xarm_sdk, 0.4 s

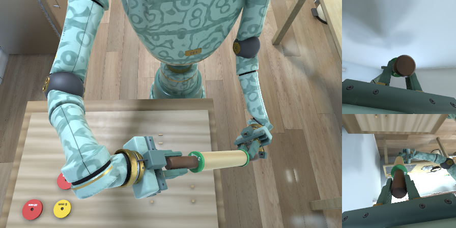R 534 -169 357, -1 75 -66, -100 -4 -3, 29. L 525 53 165, 55 -65 53, 8 66 74, 29. Base. Camera 650 -220 914, -39 11 -91, 26 97 0
right.set_servo_cartesian([534.1, -169.1, 357.4, -177.8, 48.6, -86.2])
right.set_gripper_position(225)
left.set_servo_cartesian([525.3, 53.1, 165.0, 54.7, 24.4, 23.7])
left.set_gripper_position(225)
base.move(0.0, 0.0, 0.0)

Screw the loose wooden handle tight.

right.set_servo_cartesian([534.0, -169.0, 356.7, -222.8, 25.8, -154.0])
right.set_gripper_position(148)
left.set_servo_cartesian([524.9, 52.7, 166.3, 54.0, 24.5, 23.4])
left.set_gripper_position(0)
base.move(0.1, 0.0, 0.0)
